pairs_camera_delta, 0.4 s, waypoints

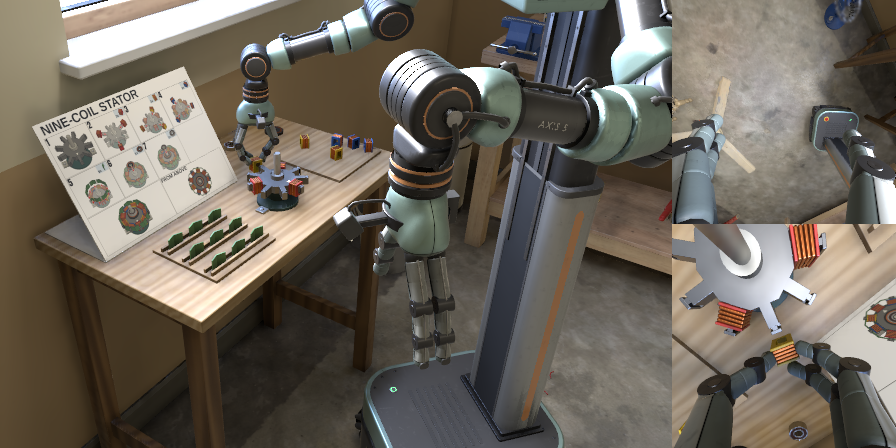R -196 -164 1639, -6 86 51, -94 11 -31, 15, tips 0 -17 145, 12 20 147, -12 11 144. L 74 86 718, -3 84 55, -29 -53 80, 126, tips 0 75 145, 12 -74 147, -12 -74 147. Base. Camera 835, 4 -84 -54

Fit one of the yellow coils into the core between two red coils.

R: position x=+3 y=+2 z=-3 rotation rx=+0.2 ry=-0.2 rz=-0.3 grip=-15 thumb thumb_x=+0 thumb_y=+7 thumb_z=-3 index index_x=+0 index_y=-10 index_z=-3 middle middle_x=+0 middle_y=+0 middle_z=+0 | L: position x=+1 y=-1 z=+0 rotation rx=-0.1 ry=-0.1 rz=+0.1 | base forward=+0 left=+0 turn_left=+0.0
